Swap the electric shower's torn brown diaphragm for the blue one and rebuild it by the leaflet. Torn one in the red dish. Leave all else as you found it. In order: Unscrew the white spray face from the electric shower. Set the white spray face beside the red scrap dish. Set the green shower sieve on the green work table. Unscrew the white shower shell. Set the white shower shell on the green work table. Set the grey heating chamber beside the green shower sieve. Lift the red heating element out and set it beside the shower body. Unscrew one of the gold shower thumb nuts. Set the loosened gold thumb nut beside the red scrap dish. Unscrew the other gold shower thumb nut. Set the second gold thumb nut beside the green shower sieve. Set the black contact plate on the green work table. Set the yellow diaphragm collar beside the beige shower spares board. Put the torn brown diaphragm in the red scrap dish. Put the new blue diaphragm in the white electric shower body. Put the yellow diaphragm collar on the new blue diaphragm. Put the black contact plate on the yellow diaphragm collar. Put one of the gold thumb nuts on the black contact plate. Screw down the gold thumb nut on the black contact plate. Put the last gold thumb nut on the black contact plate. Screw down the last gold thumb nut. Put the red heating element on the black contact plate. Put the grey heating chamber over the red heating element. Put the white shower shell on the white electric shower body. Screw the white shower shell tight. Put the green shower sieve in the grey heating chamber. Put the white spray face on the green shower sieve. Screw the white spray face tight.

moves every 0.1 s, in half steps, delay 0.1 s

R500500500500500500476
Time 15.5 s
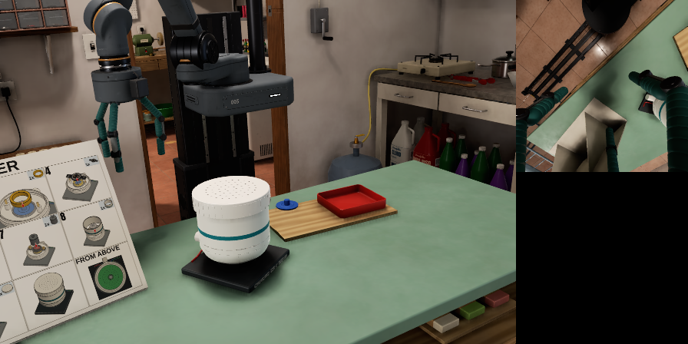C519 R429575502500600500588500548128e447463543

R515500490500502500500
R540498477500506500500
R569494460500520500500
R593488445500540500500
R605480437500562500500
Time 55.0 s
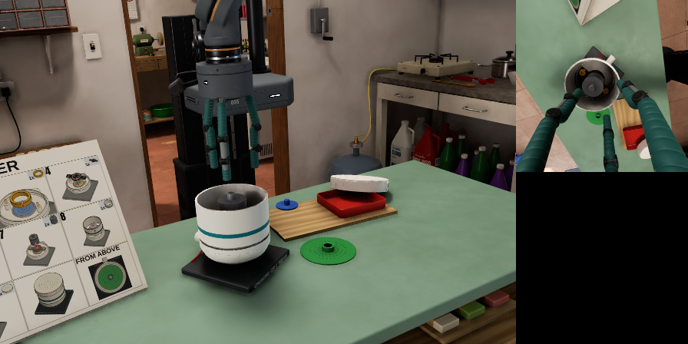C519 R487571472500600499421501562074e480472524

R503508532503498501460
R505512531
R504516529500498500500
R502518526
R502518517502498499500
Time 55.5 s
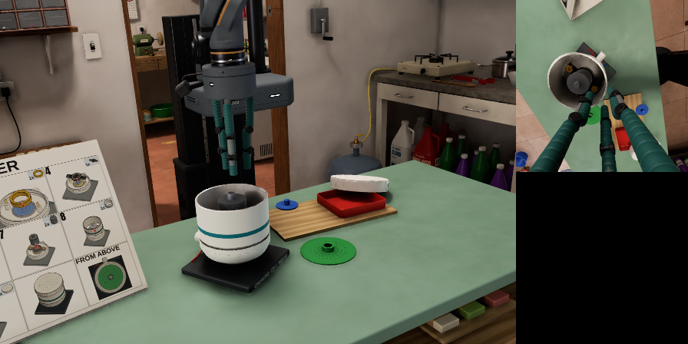C519 R488574481500600499420500560030e481468529

R501514506
hold
hold
hold
R498518501
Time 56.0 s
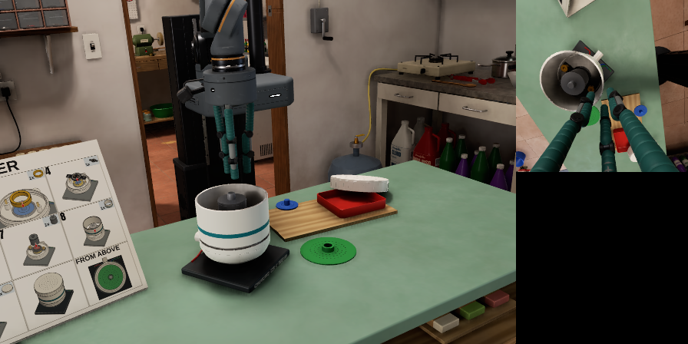C519 R488576482500600500420500560029e481468529

R498536501
R500540500
R500536500
R501528502
R500518500500500500470
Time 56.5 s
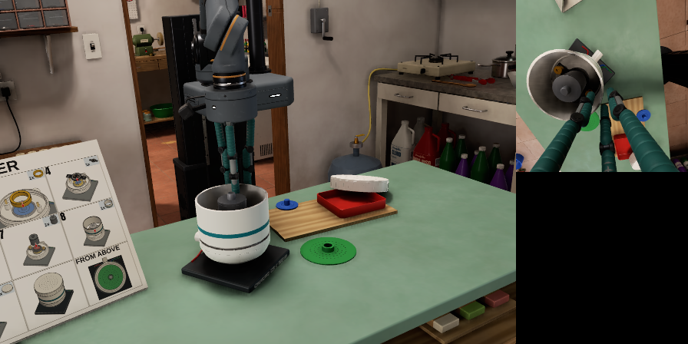C519 R488585482500600501420500560029e481472525

hold
R500502500498498501500
R500500500
hold
hold
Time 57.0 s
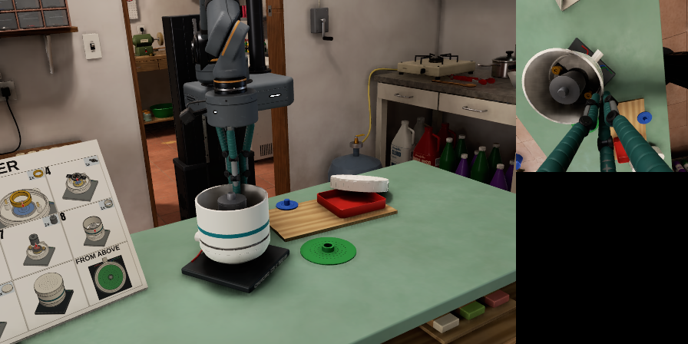C519 R488587482499600500419500559010e482472524

hold
hold
hold
R500480500
R502458499
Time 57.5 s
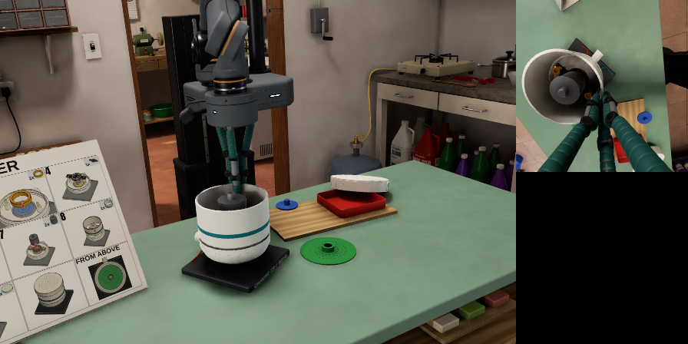C519 R488586482499600500419499559006e482472524

R502436499
R500418500
R498410501
R502410499
R516414487502502499500
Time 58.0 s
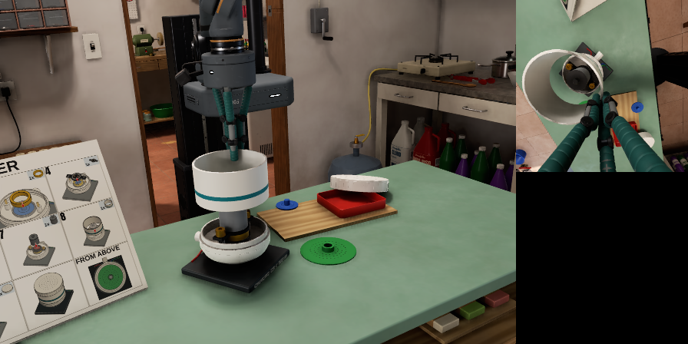C519 R488566482500600500419500559006e480466533

R534422474502504499500
R559446454500508500500
R581478438498510501500
R590516431498512501500
R591546428498512501500
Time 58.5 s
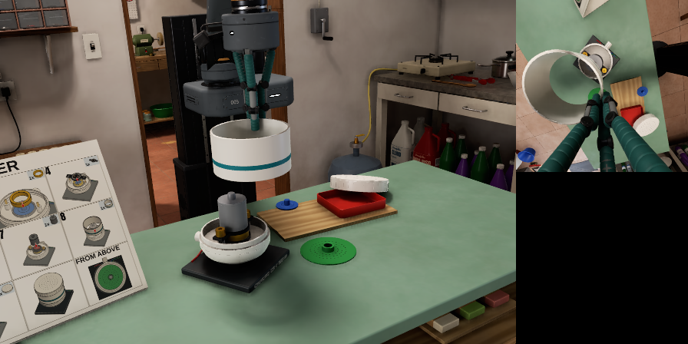C519 R503551471500600501423500564006e487469529

R582574433497510499500
R572592443497510499500
R558606452496508497500
R546616463496506497500
R533622472
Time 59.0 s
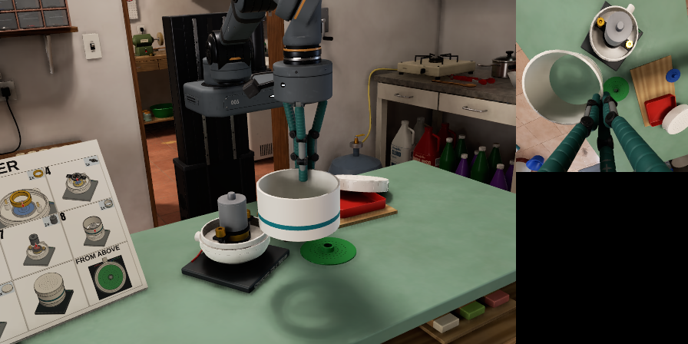C519 R522575456500600502429499571006e503491511

R523622479496502500500
R514608488
R506586495497502499500
R501558497
R499532498
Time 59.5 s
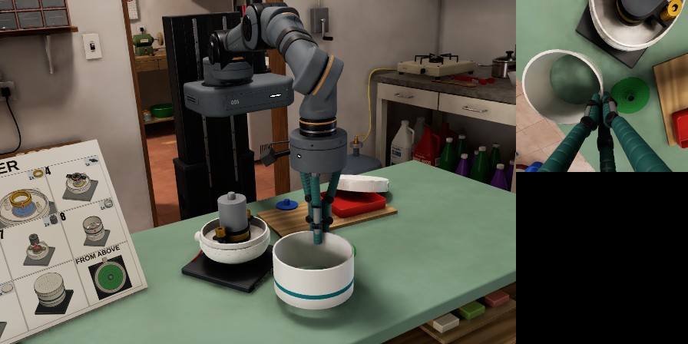C519 R526603453500600501431499572006e508510505

R499514498
hold
hold
R501504502502500499510
hold
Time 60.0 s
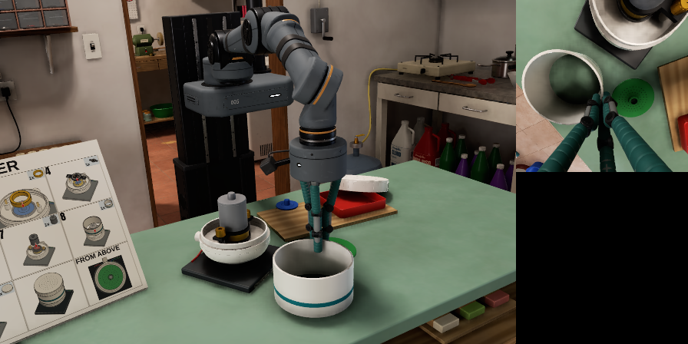C519 R526605452500600500431500572006e508512505

hold
hold
hold
hold
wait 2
R500472500
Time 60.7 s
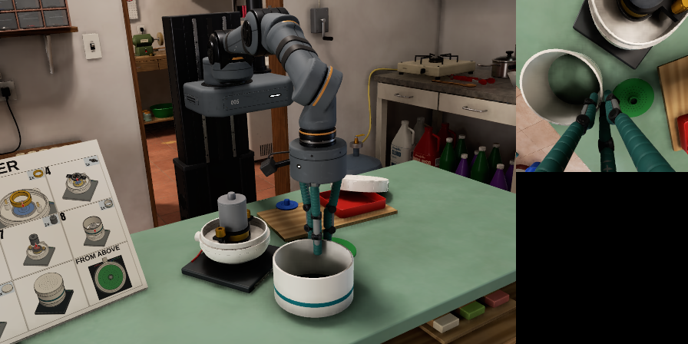C519 R527606453500600501431500572016e508513505

R497444499498500501540
R488426504500504500540
R475420508500508500540
R447422516500518500540
R421426525502528499537
